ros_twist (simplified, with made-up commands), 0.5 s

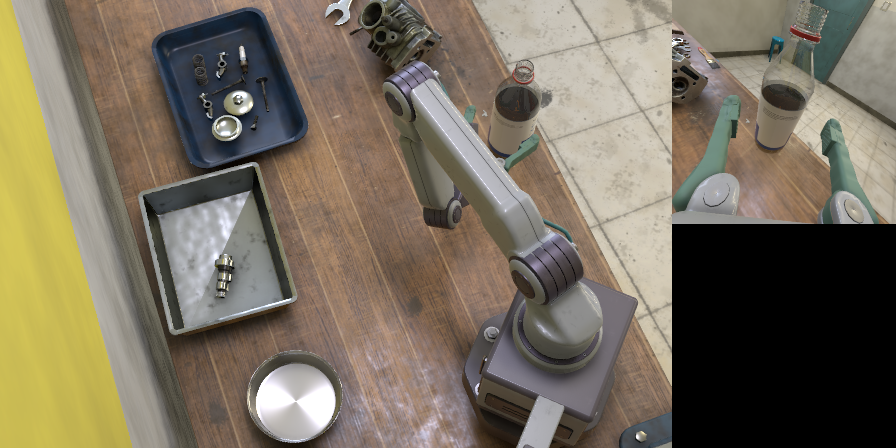R 206 -326 145, -8 -96 -26, -100 9 1, 100. Camera 1 622 1679, 22 -39 -89, -90 -43 -3

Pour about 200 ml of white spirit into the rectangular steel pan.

twist: {linear: {x: -0.009, y: -0.109, z: -0.030}, angular: {x: 0.00, y: 0.00, z: 0.00}}
gripper: {position: 0.100}
